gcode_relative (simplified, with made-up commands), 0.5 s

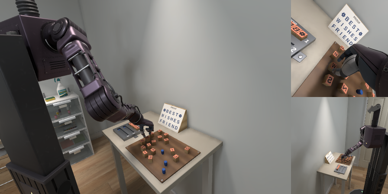R 280 -326 44, 0 0 -100, 87 -50 0, 14, tips 13 21 105, 13 58 106, 5 36 62, -9 34 56, -18 33 50. Base. Camera -355 -658 491, 85 42 -30, 41 -91 -11

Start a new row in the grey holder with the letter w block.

G91 G1 X0.8 Y0.1 Z-15.9 A0.0 B0.0 C0.0 S0.0
M100 (thumb) 0.1 7.3 0.0
M100 (index) 0.6 -8.2 0.1
